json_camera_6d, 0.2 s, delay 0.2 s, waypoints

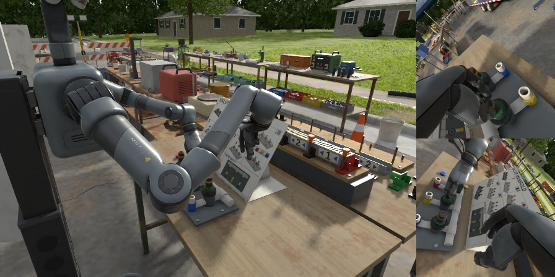R 135 47 885, 0 92 39, -12 -39 91, 37, tips 16 20 123, 26 74 124, 6 74 125, -13 40 66. L -66 106 1100, 1 91 41, -44 -36 82, 18, tips 18 -31 123, 25 -63 124, 6 -67 124, -13 -41 58. Base. Camera 665, 0 -92 -39
{"right": {"position": [0.135, 0.047, 0.885], "rotation": [-0.992, 0.048, -0.114, -0.124, -0.386, 0.914], "gripper": 0.037, "thumb": [0.016, 0.020, 0.123], "index": [0.026, 0.074, 0.124], "middle": [0.006, 0.074, 0.125], "ring": [-0.013, 0.040, 0.066]}, "left": {"position": [-0.066, 0.106, 1.100], "rotation": [-0.896, 0.184, -0.404, -0.444, -0.362, 0.820], "gripper": 0.018, "thumb": [0.018, -0.031, 0.123], "index": [0.025, -0.063, 0.124], "middle": [0.006, -0.067, 0.124], "ring": [-0.013, -0.041, 0.058]}, "base": [0.000, 0.000, 0.000]}

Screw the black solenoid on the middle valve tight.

{"right": {"position": [0.135, 0.046, 0.885], "rotation": [-0.992, 0.047, -0.115, -0.124, -0.386, 0.914], "gripper": 0.039, "thumb": [0.016, 0.020, 0.123], "index": [0.026, 0.074, 0.125], "middle": [0.006, 0.074, 0.125], "ring": [-0.013, 0.041, 0.066]}, "left": {"position": [-0.060, 0.105, 1.104], "rotation": [-0.915, -0.159, 0.370, 0.403, -0.364, 0.840], "gripper": 0.004, "thumb": [0.021, -0.060, 0.111], "index": [0.024, -0.052, 0.120], "middle": [0.006, -0.052, 0.118], "ring": [-0.013, -0.042, 0.057]}, "base": [0.000, 0.000, 0.000]}
